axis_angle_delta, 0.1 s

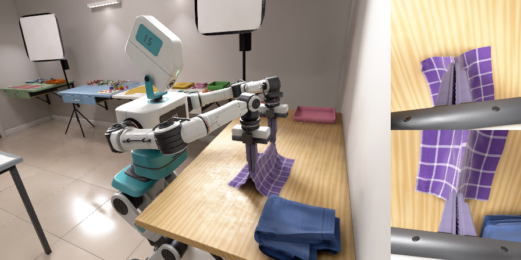R 518 -54 873, 6 0 -100, 100 -5 6, 2. L 532 219 875, 6 0 -100, 100 -5 6, 2. Base. Camera 741 -829 1369, -47 80 -38, 87 48 -8

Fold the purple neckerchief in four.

right position: 0.9 0.1 2.9; rotation: -0.12 -0.99 0.09 3.7; gripper: 0.0
left position: 0.7 0.1 2.9; rotation: -0.07 -0.99 0.12 3.9; gripper: 0.2
base: 0.0 0.0 0.0
